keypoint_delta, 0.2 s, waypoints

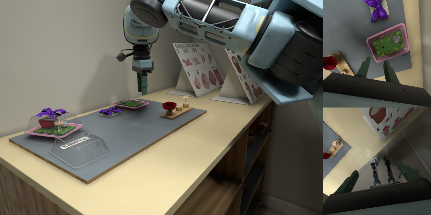R 371 -39 835, 0 100 0, 90 0 43, 110. L -77 174 852, 0 100 1, -38 -1 92, 38. Base. Camera 259, 0 28 96, 100 1 0

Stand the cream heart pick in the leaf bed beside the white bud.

R500500500 L543497496520499504483499495 B500500500
